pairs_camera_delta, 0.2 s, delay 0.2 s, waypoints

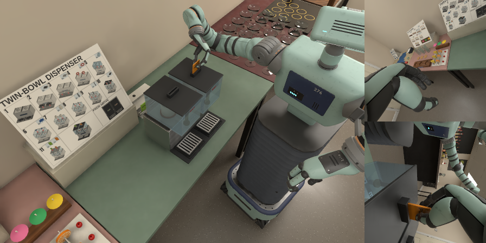R 60 -230 1047, -40 91 14, 79 41 -45, 0, tips 13 32 104, 20 43 106, 6 45 105. L 252 128 537, -1 63 78, 98 -15 13, 26, tips 13 -20 105, 20 -58 105, 5 -59 105. Base. Camera 1807, 1 -62 -78

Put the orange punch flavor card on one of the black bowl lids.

R: position x=+0 y=+1 z=+0 rotation rx=+0.0 ry=+0.2 rz=+0.4 grip=+7 thumb thumb_x=+1 thumb_y=-3 thumb_z=+0 index index_x=+0 index_y=+3 index_z=+1 middle middle_x=+0 middle_y=+4 middle_z=+0 | L: position x=-1 y=+1 z=+0 rotation rx=+0.0 ry=+0.3 rz=-0.2 grip=-1 thumb thumb_x=+0 thumb_y=+0 thumb_z=+0 index index_x=+0 index_y=+1 index_z=+0 middle middle_x=+1 middle_y=+0 middle_z=+1 | base forward=+0 left=+0 turn_left=+0.0
